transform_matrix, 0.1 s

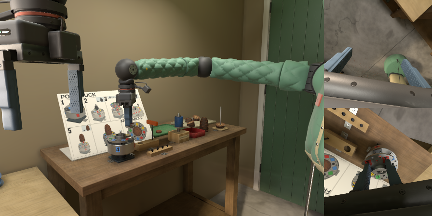R 840 32 157, -1 0 -100, -25 97 0, 33. L 705 568 294, 0 0 -100, 0 -100 0, 110. Base. Camera 446 827 350, 30 -94 -16, -95 -30 -1
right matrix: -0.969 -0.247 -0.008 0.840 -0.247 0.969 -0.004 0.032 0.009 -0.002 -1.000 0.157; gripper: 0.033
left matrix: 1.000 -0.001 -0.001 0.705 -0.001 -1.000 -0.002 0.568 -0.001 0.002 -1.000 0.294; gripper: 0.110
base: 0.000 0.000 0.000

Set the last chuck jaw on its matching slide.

right matrix: -0.965 -0.261 -0.001 0.846 -0.261 0.965 -0.004 0.038 0.002 -0.004 -1.000 0.138; gripper: 0.000
left matrix: 1.000 0.000 -0.001 0.706 0.000 -1.000 -0.003 0.567 -0.001 0.003 -1.000 0.294
base: 0.000 0.000 0.001
